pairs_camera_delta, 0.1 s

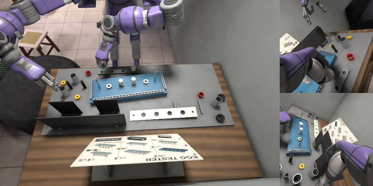R -405 -48 671, -1 49 87, 88 42 -23, 96, tips 15 -12 123, 23 106 124, 6 106 125, -10 40 66. L -200 -167 874, -1 50 87, 45 -77 45, 19, tips 15 -28 124, 24 -62 125, 7 -63 126, -10 -41 61. Base. Camera 797, 1 -49 -87

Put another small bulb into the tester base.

R: position x=+1 y=-1 z=+0 rotation rx=+0.0 ry=+0.0 rz=+0.0 thumb thumb_x=+0 thumb_y=+0 thumb_z=+0 index index_x=+0 index_y=+0 index_z=+0 middle middle_x=+0 middle_y=+0 middle_z=+0 ring ring_x=+0 ring_y=+0 ring_z=+0 | L: position x=+51 y=+7 z=-23 rotation rx=+0.1 ry=+0.1 rz=+0.0 grip=-14 thumb thumb_x=+1 thumb_y=-5 thumb_z=-1 index index_x=+0 index_y=+2 index_z=-1 middle middle_x=+0 middle_y=+3 middle_z=-1 ring ring_x=+0 ring_y=+1 ring_z=+1 | base forward=+0 left=+0 turn_left=+0.0
